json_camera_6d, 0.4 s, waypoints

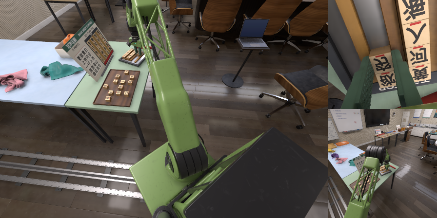R -221 -479 1121, 0 57 82, -90 -35 25, 27. Base. Camera 669, 0 -57 -82
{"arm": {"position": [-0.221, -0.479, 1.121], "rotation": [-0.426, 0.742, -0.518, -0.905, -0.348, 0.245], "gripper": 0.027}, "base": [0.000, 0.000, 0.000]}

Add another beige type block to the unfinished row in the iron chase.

{"arm": {"position": [-0.221, -0.480, 1.122], "rotation": [-0.426, 0.742, -0.518, -0.905, -0.348, 0.245], "gripper": 0.037}, "base": [0.000, 0.000, 0.000]}
